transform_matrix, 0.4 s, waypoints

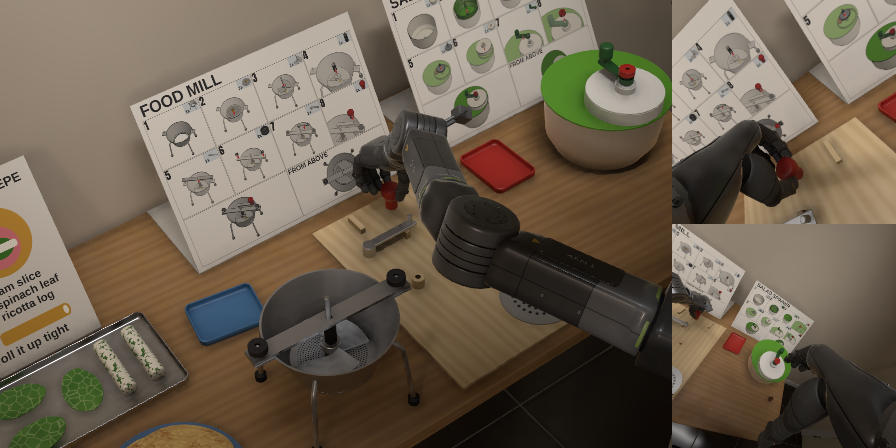R 437 -10 442, 0 0 -100, 100 0 0, 96, tips 15 -12 123, 21 106 124, 4 106 125, -13 107 122, -28 104 102. L 710 352 63, 2 -3 -100, -98 -19 -1, 26, tips 15 -24 124, 21 -64 125, 4 -65 125, -12 -60 121, -27 -62 110. Base. Camera -566 945 1350, 67 -26 -70, -41 -91 -6
right matrix: -0.001 1.000 -0.002 0.437 1.000 0.001 -0.002 -0.010 -0.002 -0.002 -1.000 0.442; gripper: 0.096; thumb: 0.015 -0.012 0.123; index: 0.021 0.106 0.124; middle: 0.004 0.106 0.125; ring: -0.013 0.107 0.122; little: -0.028 0.104 0.102
left matrix: 0.192 -0.981 0.017 0.710 -0.981 -0.192 -0.034 0.352 0.037 -0.010 -0.999 0.063; gripper: 0.026; thumb: 0.015 -0.024 0.124; index: 0.021 -0.064 0.125; middle: 0.004 -0.065 0.125; ring: -0.012 -0.060 0.121; little: -0.027 -0.062 0.110
base: 0.000 0.000 0.000

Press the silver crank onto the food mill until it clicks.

right matrix: 0.000 1.000 -0.001 0.436 1.000 0.000 -0.001 -0.010 -0.001 -0.001 -1.000 0.442
left matrix: 0.191 -0.981 0.021 0.709 -0.981 -0.192 -0.035 0.352 0.038 -0.013 -0.999 0.050; gripper: 0.012; thumb: 0.016 -0.037 0.121; index: 0.021 -0.056 0.123; middle: 0.005 -0.061 0.124
